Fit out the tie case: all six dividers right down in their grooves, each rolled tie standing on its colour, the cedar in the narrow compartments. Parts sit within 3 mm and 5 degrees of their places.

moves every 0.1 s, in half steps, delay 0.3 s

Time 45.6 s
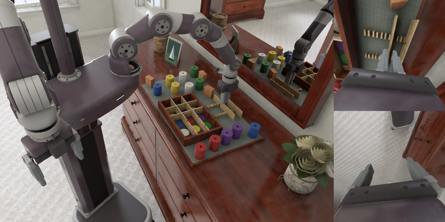C541 R435634344499600501565500576094e405533388 L579706503500600499591501541013e532599491

L497536499
L497530499
L497518499
hold
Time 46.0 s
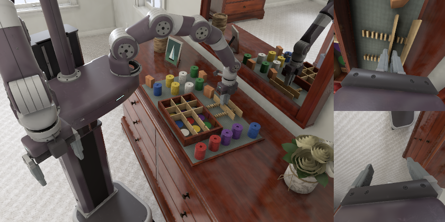C541 R435634344499600501565500576094e405533388 L579710503500600499591501542013e532601491

hold
L497496499502498499487
hold
L497498499500500500500
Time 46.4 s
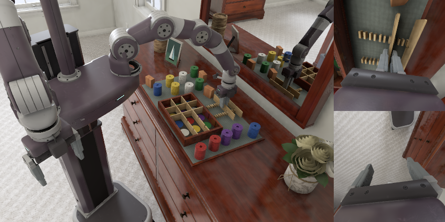C541 R435634344499600501565500576094e405533388 L579713503500600499591501542013e533606492

hold
hold
hold
L497480499
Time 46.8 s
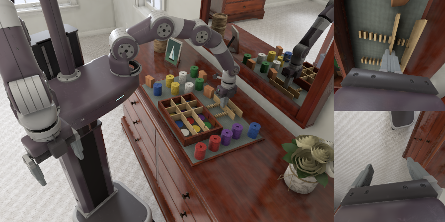C541 R435634344499600501565500576094e405533388 L579713503500600500591500542003e533605491

L496458498
L490426492500494500500
L473410482500480500500
L443430459500446500500
L411468435498412501500
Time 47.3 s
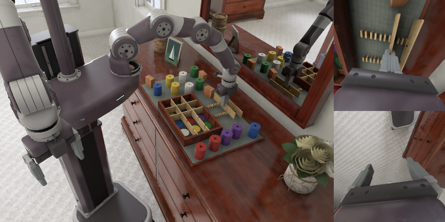C541 R435634344499600501565500576094e405533388 L579710503500600500591500542003e532602491

L392490421498394501500
L389496416498390501500
L387500417499390503500
L388502419498392501500
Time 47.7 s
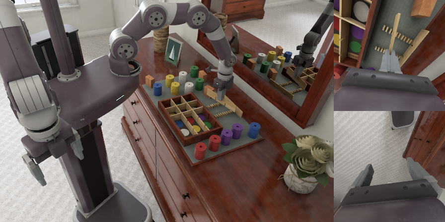C541 R435634344499600501565500576094e405533388 L568697495501600500570499571003e527584486

L401502427498400501500
L417506440496412501500
L444516461496444501500
L468522478497476502500
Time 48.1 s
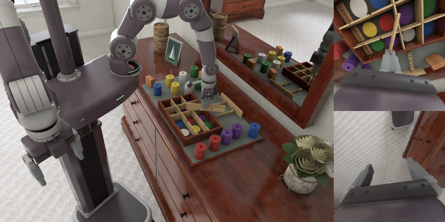C541 R435634344499600501565500576094e405533388 L546697479501600502500498600003e519575476

Re502500499 L487516492498494501500e498516494
L496506498
hold
hold
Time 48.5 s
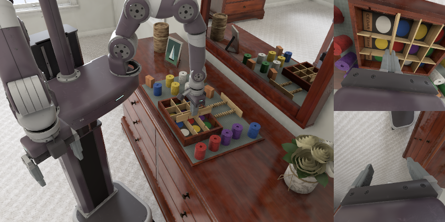C541 R434634344499600501565500576094e405533388 L534699470500600500459500591003e517575471

hold
L497502499
L498506501
L497506502
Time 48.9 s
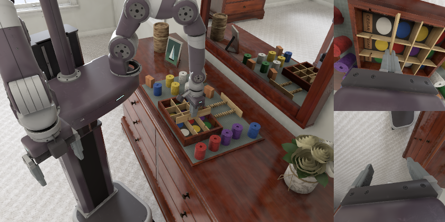C541 R435634344499600501565500576094e406533388 L534700470500600500458500591003e516576470

L496502505
L496502508
L494502509
L496506505
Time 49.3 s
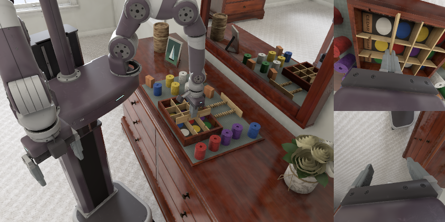C541 R435634344499600501565500576094e406533388 L534701470500600500458500591003e517576471

L497506502
L498504501
hold
hold
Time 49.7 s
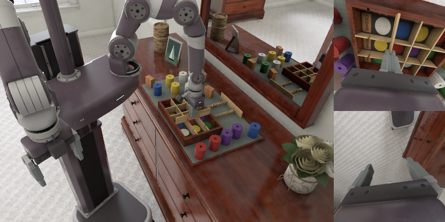C541 R435634343499600501565500576094e405533388 L533702470500600499458501591003e517577471

hold
hold
L498512501
L498526501
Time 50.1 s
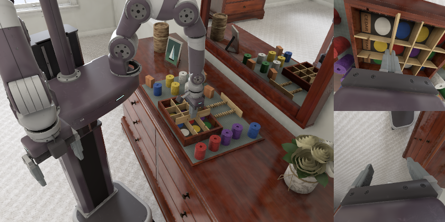C541 R435634344499600501565500576094e406533388 L533703470500600500458500591003e517577471

L497534499
L499534498
L499528498
L499516498
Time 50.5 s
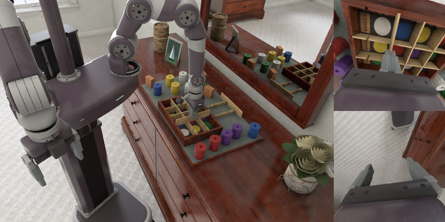C541 R435634344499600501565500576094e406533388 L533705470500600500458500591003e518580471

L497506499
L497500499500500500510
hold
L500500500
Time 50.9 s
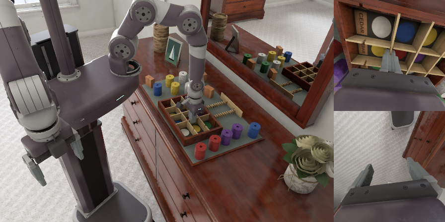C541 R435634344499600501565500576094e405533388 L533711470500600500458500591003e521585471

hold
hold
hold
L497454499
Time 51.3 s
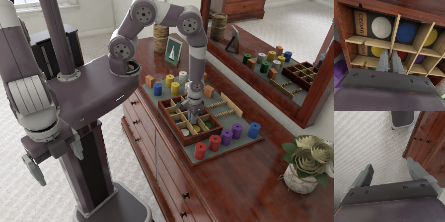C541 R435634344499600501565500576094e406533388 L533712470500600500458500591013e521586471

L503416505500504500500
L533424526503528501500
L566460549503556501500
L591484566501574502500
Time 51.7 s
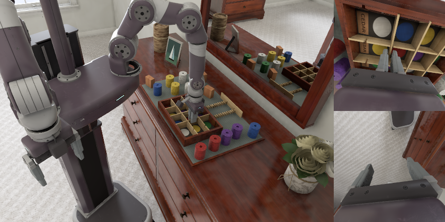C541 R435634344499600501565500576094e405533388 L534706470500600500459500591013e520583471

L602496570498582501500
L603500572500584500500
L603498572499584498500
L600496572501584497500
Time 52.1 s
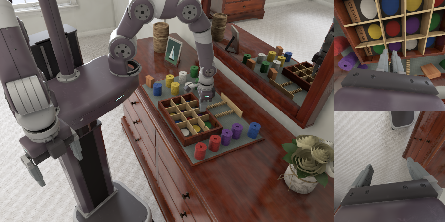C541 R434634344500600501565500576094e405533388 L548698480499600500498500600013e520577476

L599496570502584499500
L599498570502582499500
L593502567501578497500
L572514552501562497500
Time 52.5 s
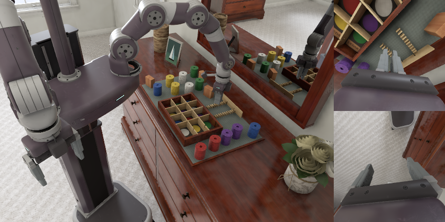C541 R435634344499600501565500576094e405533388 L570698494499600499555501583013e527585485

L547526533502542496500
L523532516503520498500
L507530507
L500518500
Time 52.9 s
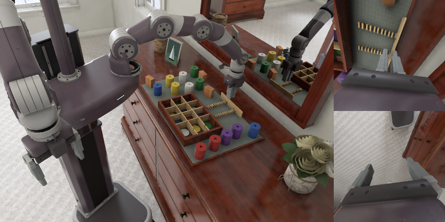C541 R435634344499600501565500576094e405533388 L587701506499600499588502547013e533601492

L498504501501500497500
hold
hold
hold
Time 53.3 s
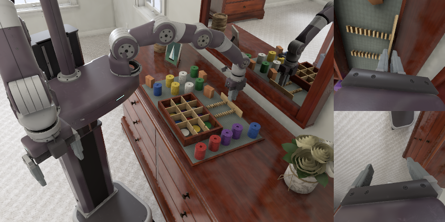C541 R435634344499600501565500576094e405533388 L590706508499600500591501542013e534610493

L497514499
L497528499
L497536499
L500530500
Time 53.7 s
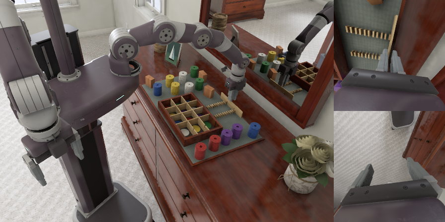C541 R435634344499600501565500576094e405533388 L590706508500600500591500542013e534610493

L498518501
hold
L497498499
L497496499500500500487
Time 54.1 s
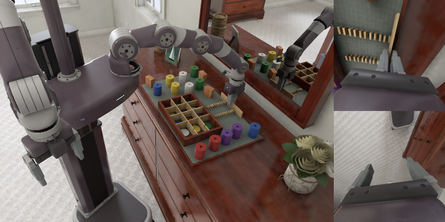C541 R435634344499600501565500576094e405533388 L590713508500600500591501542013e534617493

hold
L497498499
hold
hold
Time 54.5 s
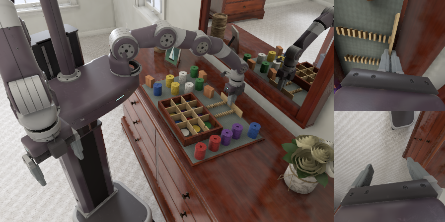C541 R435634344499600501565500576094e405533388 L590713508500600500591500542003e534618493

hold
L497482499
L497460499
L497424499
Re500502500 L490404492500496500500e498400497
L466414465500472500500
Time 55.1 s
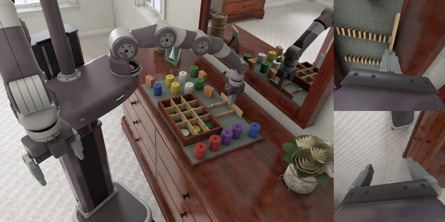C541 R435634344499600501565500576094e405533388 L590713508500600500591501542003e534617493

L436442435498444501500
L415472413498426501500
L410488404498420501500
L407496401498418501500
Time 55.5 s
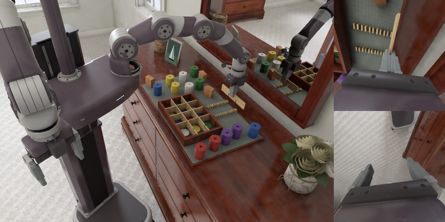C541 R435634344499600501565500576094e405533388 L588697505501600500587500548003e533597491

L407498404498418501500
L407500404497418502500
L407500404497418502500
L407498404498418501500
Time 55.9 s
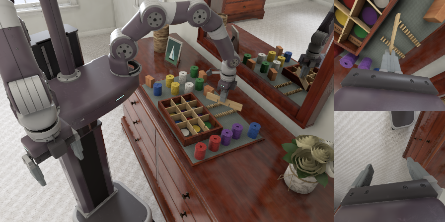C541 R435634344499600501565500576094e405533388 L570693487501600500549499587003e527581481

L412500408498422501500
L429512425498436501500
L448526446497452502500
L471532472498474501500
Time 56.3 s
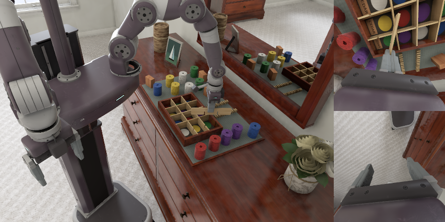C541 R435634344499600501565500576094e405533388 L551693468500600501493499600003e521573469

L486532487498490501500
L495520496
hold
hold
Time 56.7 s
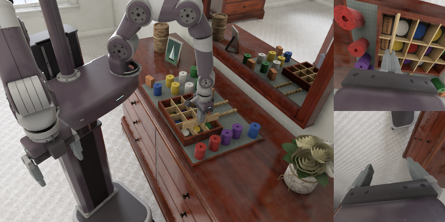C541 R435634343499600501565500576094e405533388 L540698456499600500459499591003e520574460

hold
hold
hold
hold
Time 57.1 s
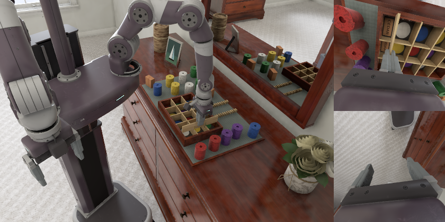C541 R435634344499600501565500576094e405533388 L540701456499600500458500591003e521576460

hold
L498500501
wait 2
L499498503
hold
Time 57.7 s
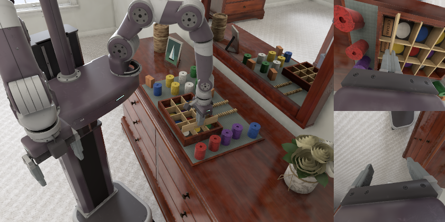C541 R435634344499600501565500576094e405533388 L540701456499600500458500591003e521577460

hold
L496502501
L497504502
L498504504
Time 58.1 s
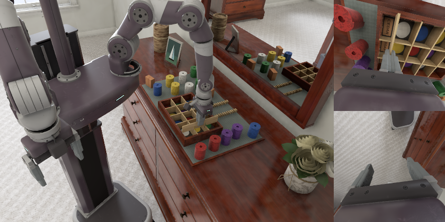C541 R435634344499600501565500576094e405533388 L540701456499600500458500591003e521577460

L496502505
L496502508
L496502508
L496504505
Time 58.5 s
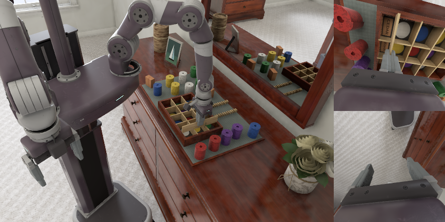C541 R435634344499600501565500576094e405533388 L540701456499600500458500591003e521577460

L497506502
hold
hold
hold
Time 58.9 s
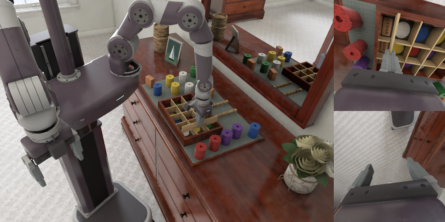C541 R435634343499600501565500576094e405533388 L540702456500600500458500591003e521577461

hold
L497512502
L498526501
L498536501
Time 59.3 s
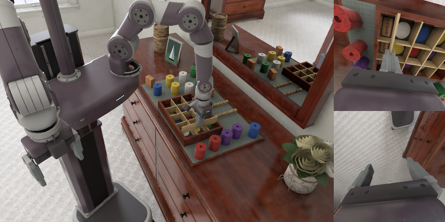C541 R435634344499600501565500576094e405533388 L540703456499600500458500591003e521578461

L500536500
L500528500
L498516501
hold
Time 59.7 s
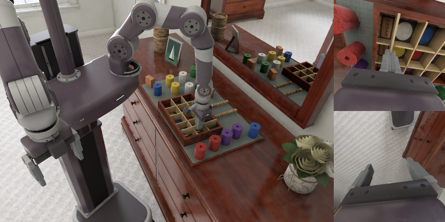C541 R435634344499600501565500576094e405533388 L540708456499600500458500591003e523582460

L498500501500500500510
hold
hold
hold
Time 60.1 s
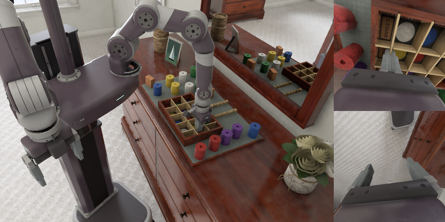C541 R435634344499600501565500576094e405533388 L540711456499600500458500591003e525586460

hold
hold
L497454499
L501414497
L516412477502498499500
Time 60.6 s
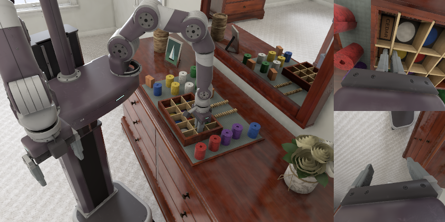C541 R435634344499600501565500576094e405533388 L540712456499600500458500591013e525586460

L535436452502494499500
L553464429502492499500
L561488419498490501500
L555506428498492501500
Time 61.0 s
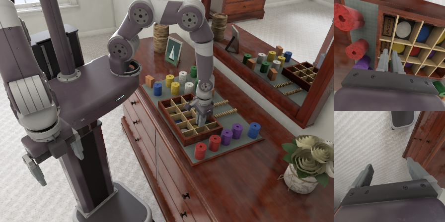C541 R435634344499600501565500576094e405533388 L541699455500600500458500591013e520576459

L542514444497494499540
L522520468497496499540
L508522487499498498540
L501514497499500498517
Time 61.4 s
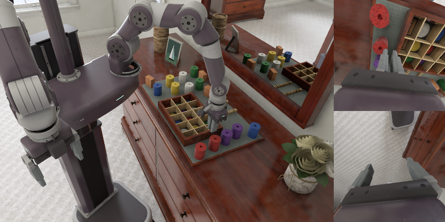C541 R435634343499600501565500576094e405533388 L553695439499600501453499588013e521577450

hold
hold
hold
hold
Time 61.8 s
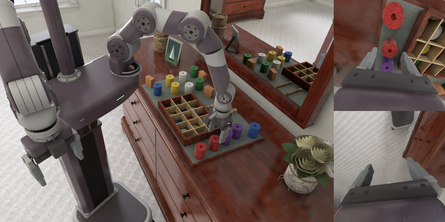C541 R435634344499600501565500576094e405533389 L556700435499600500451499587066e524582448

L498498501
hold
hold
L498514501
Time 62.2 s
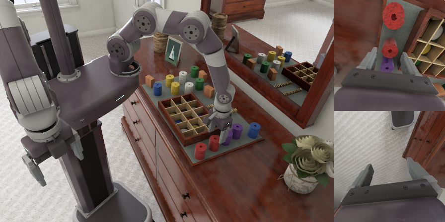C541 R435634344499600501565500576094e405533388 L556700435500600500451500587066e524582448

L498530501
L498538501
L498534501
L498520501
L496506501
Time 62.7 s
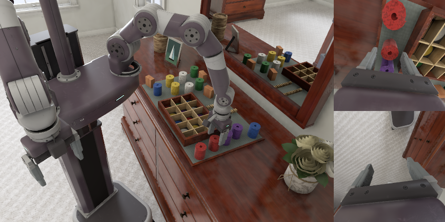C541 R435634344499600501565500576094e405533388 L556704435499600500451500587066e524585447

hold
L497498499500500500478
L498498501
hold
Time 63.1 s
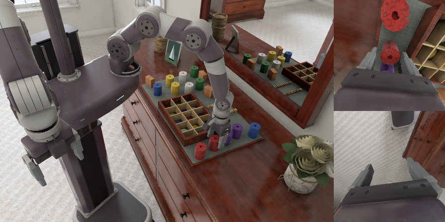C541 R435634344499600501565500576094e405533388 L556708435500600500451500587066e526589447

hold
hold
L498498501500500500492
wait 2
L498480501
L498458501
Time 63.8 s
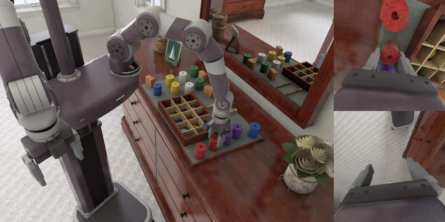C541 R435634344499600501565500576094e405533388 L556708435499600500451500587050e526589447

L497424502
L491402511500496500500
L470416548500480500500
L449448584498460501500
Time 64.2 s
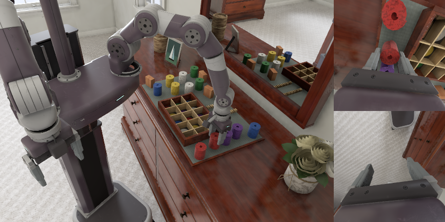C541 R435634344499600501565500576094e405533388 L556702435500600500451500587050e525586447

L434478609499448503500
L433494617499444503500
L431500618499444503500
L431502615501446502500
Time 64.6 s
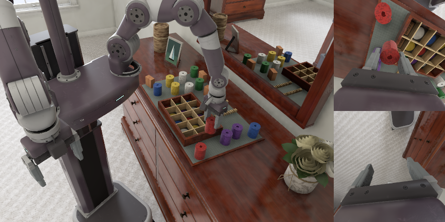C541 R434634344499600501565500576094e405533388 L549688446500600499436501577050e518570455

L441510597503454501500
L453520573504464502500
L472528544504478502500
L486532522
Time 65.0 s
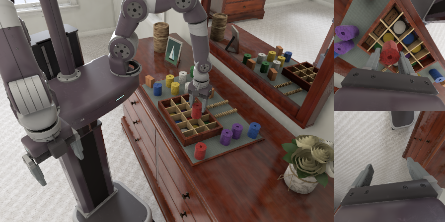C541 R435634344499600501565500576094e405533388 L536688470500600498412501547050e514565470

L493522507
hold
hold
L497498499
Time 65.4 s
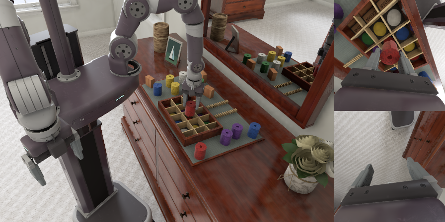C541 R435634344499600501565500576094e405533388 L531694478499600499406499535050e515568477

hold
hold
hold
L498514501
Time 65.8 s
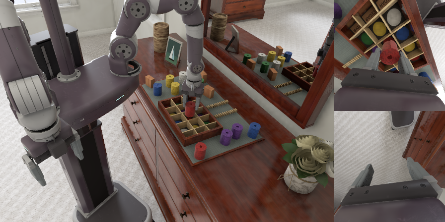C541 R435634344499600501565500576094e405533388 L531694478499600500406499535050e515569477

L497530499
L497546499
Re500498500 L500550500e514548500
L497538499e509536499
L499520498501500497500e502520499
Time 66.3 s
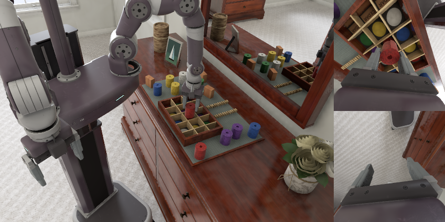C541 R435634344499600501565500576094e405533388 L531697478499600500406499535050e517572477

Re498502504 L497506499e497508499
L496500501500500500510
L498500501500500500505
hold
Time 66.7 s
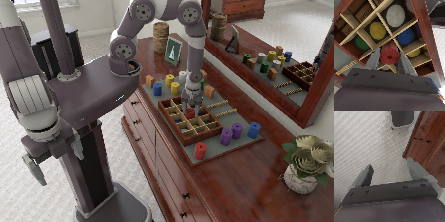C541 R435634344499600501565500576094e405533388 L532705478499600500406500535050e520579477

L500498500
hold
hold
L497454499
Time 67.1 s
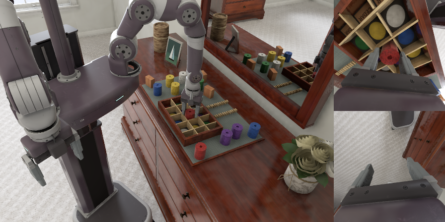C541 R435634344499600501565500576094e405533388 L531706478500600500406500535055e519580477

L498416494
L504426456502496499500
L507462412503494501500
L512486387503492501500
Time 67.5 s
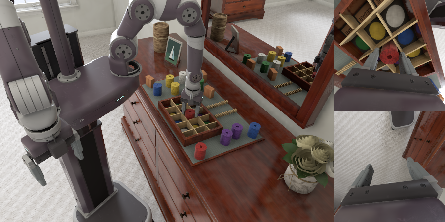C541 R435634344499600501565500576094e405533388 L531703478500600500406500535055e518577477

L515496378500490500504
L516500375500490500500
L514500376497492499503
L512498377496492501500
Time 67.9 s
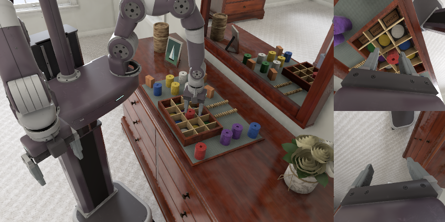C541 R434634344499600501565500576094e405533389 L533693463500600502405500531055e513569465

L510500384496490501504
L508512407496492501500
L505524433
L504530463497498499500
